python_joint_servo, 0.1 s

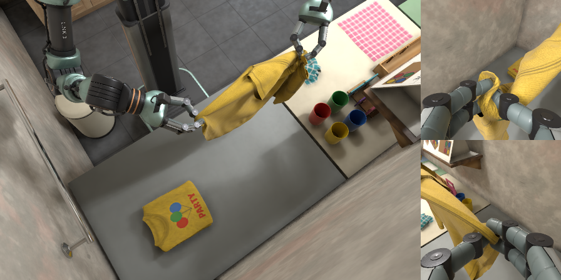R joints 11 26 127 62 -76 69, 526 -148 453, 57 68 -47, 77 -64 0, 0, tips 0 -6 146, 12 3 147, -12 6 148. L joints 6 49 123 81 -59 66, 526 210 452, 56 -68 -47, -77 -64 0, 0, tips 0 5 144, 12 -5 146, -12 -9 146. Torso joints 874. Base. Camera 801 -300 1197, -27 19 -94, 56 83 1
right.servo_j([0.192, 0.462, 2.218, 1.090, -1.322, 1.201])
right.gripper.move(0.000)
right.move_thumb(0.000, -0.006, 0.146)
right.move_index(0.012, 0.003, 0.147)
right.move_middle(-0.012, 0.006, 0.148)
left.servo_j([0.109, 0.850, 2.145, 1.406, -1.026, 1.147])
left.gripper.move(0.000)
left.move_thumb(0.000, 0.005, 0.144)
left.move_index(0.012, -0.005, 0.146)
left.move_middle(-0.012, -0.009, 0.146)
torso.move(0.874)
base.move(0.000, 0.000, 0.000)

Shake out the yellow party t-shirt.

right.servo_j([0.191, 0.464, 2.216, 1.092, -1.319, 1.200])
right.move_thumb(0.000, 0.021, 0.128)
right.move_index(0.012, -0.020, 0.134)
right.move_middle(-0.012, -0.019, 0.133)
left.servo_j([0.110, 0.851, 2.145, 1.407, -1.028, 1.147])
left.move_thumb(0.000, -0.003, 0.140)
left.move_index(0.012, 0.002, 0.142)
left.move_middle(-0.012, 0.000, 0.142)
